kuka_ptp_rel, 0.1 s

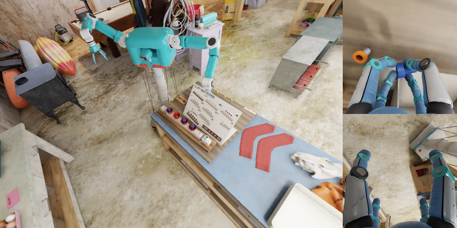R joints -5 127 23 118 131 -84 -54, 310 -375 1236, 1 1 -100, 1 100 1, 126, tips 0 -73 123, 72 0 123, 0 72 123, -72 0 123. L joints 34 96 -73 95 -87 48 122, 315 604 883, 3 4 -100, -42 91 2, 20, tips 0 17 123, 17 0 122, 0 -16 122, -20 0 123. Torso joints 540. Base. Camera 1203 718 1849, -55 -31 -78, -33 94 -14

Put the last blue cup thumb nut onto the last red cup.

L: GRIP(5.4)
